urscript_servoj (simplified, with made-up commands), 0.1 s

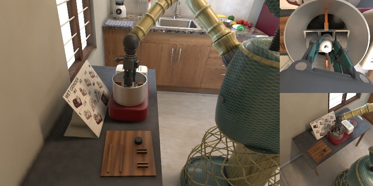R joints 141 33 33 114 124 56 69, 673 -194 222, 1 2 -100, -34 -94 -2, 37. Torso joints 542. Base. Camera 651 792 803, -4 -83 -56, -100 1 5
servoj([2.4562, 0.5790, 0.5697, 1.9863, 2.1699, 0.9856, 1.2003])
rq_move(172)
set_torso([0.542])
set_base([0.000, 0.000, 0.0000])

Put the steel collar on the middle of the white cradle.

servoj([2.4552, 0.5796, 0.5694, 1.9854, 2.1700, 0.9858, 1.1990])
rq_move(144)
set_base([0.000, 0.000, -0.0002])
